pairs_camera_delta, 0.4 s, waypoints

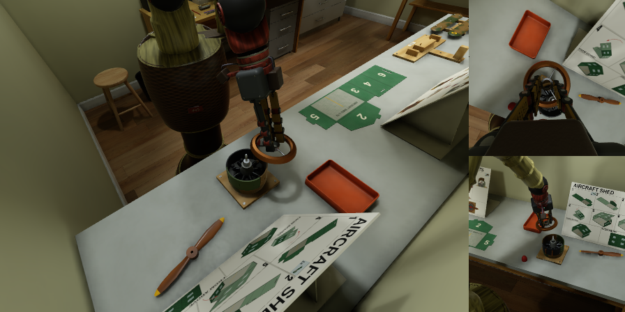R 91 -40 537, 28 79 54, -43 61 -66, 28. Base. Camera 567, -7 -64 -77

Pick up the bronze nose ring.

position x=-69 y=+19 z=+22 rotation rx=+6.3 ry=+3.2 rz=-5.6 grip=-27 | base forward=+0 left=+0 turn_left=+0.0
